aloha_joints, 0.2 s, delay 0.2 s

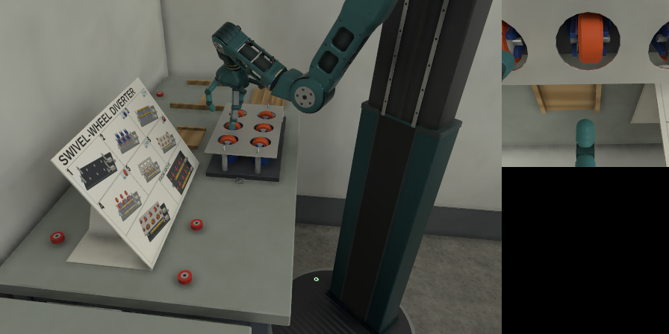R joints 71 18 100 -34 -105 -91, 186 -428 129, 20 -20 -96, 96 24 15, 110, tips 0 -74 152, 73 42 152, -28 16 152. Torso joints 811. Base. Camera 805 468 632, -53 -65 -55, -78 63 1
[1.235, 0.313, 1.737, -0.596, -1.837, -1.597, 0.75, 0.000, -0.074, 0.152, 0.073, 0.042, 0.152, -0.028, 0.016, 0.152, 0.811, 0.000, 0.000, 0.000]

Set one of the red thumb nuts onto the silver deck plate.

[1.081, 0.257, 1.821, -0.652, -1.900, -1.584, 0.55, 0.000, -0.053, 0.153, 0.057, 0.032, 0.153, -0.024, 0.014, 0.152, 0.811, 0.000, 0.000, 0.000]
